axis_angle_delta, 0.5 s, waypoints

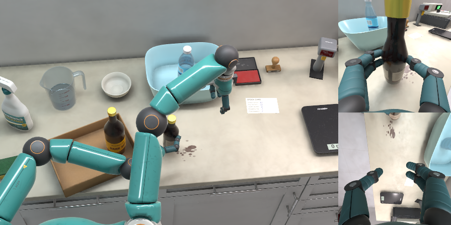R 493 -523 263, 1 -1 -100, 99 15 1, 51, tips 0 -35 145, 12 33 146, -12 33 146. L 475 -357 117, 71 -63 -30, -66 -75 -1, 47, tips 0 32 145, 12 -32 147, -12 -32 146. Camera -491 -221 1630, 57 -8 -82, -10 -99 2

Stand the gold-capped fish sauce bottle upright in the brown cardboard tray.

right position: -0.5 -2.5 0.6; rotation: -0.86 -0.48 -0.18 0.2; gripper: 5.1; thumb: 0.0 -0.1 0.0; index: 0.0 0.0 0.0; middle: 0.0 0.0 0.0
left position: -7.0 8.3 4.5; rotation: -0.01 0.03 -1.00 9.8; gripper: 3.2; thumb: 0.0 -2.8 -0.9; index: 0.0 2.4 -0.6; middle: 0.0 2.5 -0.8
